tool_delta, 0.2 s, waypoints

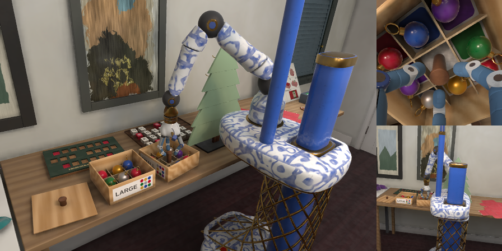R -49 631 1045, 0 100 1, -96 0 26, 41, tips 0 -29 146, 25 15 146, -24 14 147. Base. Camera 707, 2 43 90, 100 -6 0

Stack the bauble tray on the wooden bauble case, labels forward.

R501501513500500500498t500501500i500499500m501500500 B500500500
